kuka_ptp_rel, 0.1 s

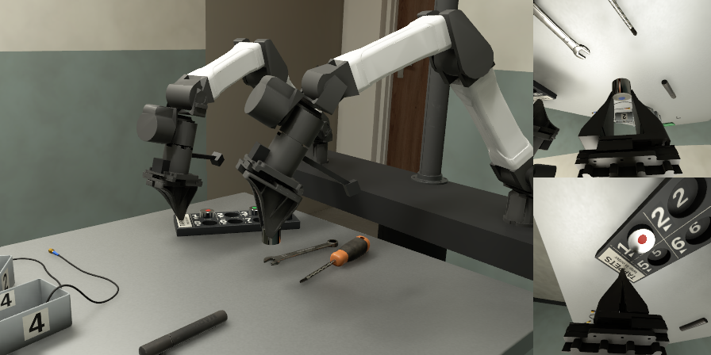R joints 15 55 56 54 91 0, 549 -169 831, 25 5 -97, -26 97 -2, 0. L joints 19 38 76 35 89 -3, 548 131 893, 48 -19 -86, 38 92 1, 30. Camera 1085 825 1210, -59 -77 -26, -80 60 2

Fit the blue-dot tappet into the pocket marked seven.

L: PTP_REL {A1 2.53, A2 -0.50, A3 0.96, A4 -0.23, A5 -0.78, A6 -1.18}
L: GRIP(19.9)
